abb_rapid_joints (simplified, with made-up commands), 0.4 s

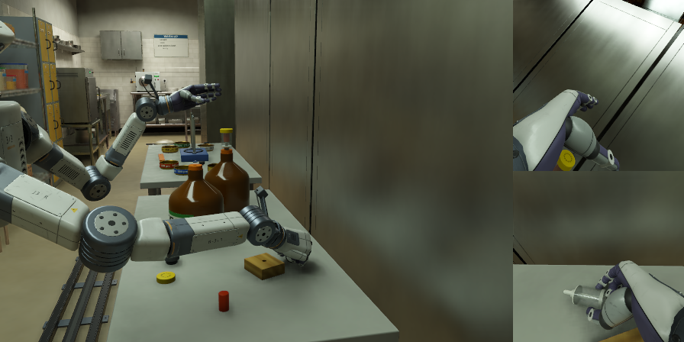R joints 62 19 -58 46 74 -33 36, 796 -95 23, 12 68 -72, 99 -17 1, 20, tips 15 21 124, 15 69 125, 6 44 73, -10 40 65, -21 39 59. L joints 34 37 7 112 27 -44 85, 643 367 420, 83 -56 0, -52 -77 -36, 96, tips 15 12 123, 21 -106 124, 4 -106 125, -13 -107 122, -28 -104 102. Torso joints 566. Camera 462 -1131 479, 22 95 -21, 97 -22 0
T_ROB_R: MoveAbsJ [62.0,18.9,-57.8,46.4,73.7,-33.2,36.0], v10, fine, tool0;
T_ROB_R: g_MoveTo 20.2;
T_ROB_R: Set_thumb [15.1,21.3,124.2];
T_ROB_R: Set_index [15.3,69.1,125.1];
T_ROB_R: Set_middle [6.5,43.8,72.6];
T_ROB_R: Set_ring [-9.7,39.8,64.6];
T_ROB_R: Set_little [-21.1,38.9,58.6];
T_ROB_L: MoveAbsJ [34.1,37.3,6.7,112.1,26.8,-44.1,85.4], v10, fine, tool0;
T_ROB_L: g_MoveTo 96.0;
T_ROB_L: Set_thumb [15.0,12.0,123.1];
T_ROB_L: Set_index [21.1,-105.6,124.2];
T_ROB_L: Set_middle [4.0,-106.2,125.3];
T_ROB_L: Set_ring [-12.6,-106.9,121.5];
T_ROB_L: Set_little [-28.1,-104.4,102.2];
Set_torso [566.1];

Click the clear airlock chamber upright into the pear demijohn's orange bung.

T_ROB_R: MoveAbsJ [62.9,20.0,-57.7,48.8,73.7,-34.5,34.4], v40, fine, tool0;
T_ROB_R: g_MoveTo 4.5;
T_ROB_R: Set_thumb [16.1,34.5,122.1];
T_ROB_R: Set_index [16.6,56.0,122.0];
T_ROB_R: Set_middle [6.5,43.8,68.5];
T_ROB_R: Set_ring [-9.7,39.8,60.7];
T_ROB_R: Set_little [-20.3,38.9,54.8];
T_ROB_L: MoveAbsJ [34.1,37.3,6.8,112.1,26.8,-44.2,85.4], v10, fine, tool0;
